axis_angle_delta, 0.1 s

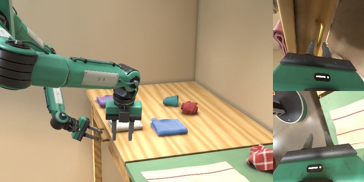R 470 -432 320, -2 17 -99, 98 -18 -5, 40. L 498 212 50, 89 0 -46, -46 -1 -89, 28. Base. Camera 203 -1596 846, 25 92 -30, 97 -26 0

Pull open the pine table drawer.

right position: 0.0 0.0 0.0
left position: 0.1 0.1 -0.1; gripper: 1.9
base: 0.0 0.0 0.0
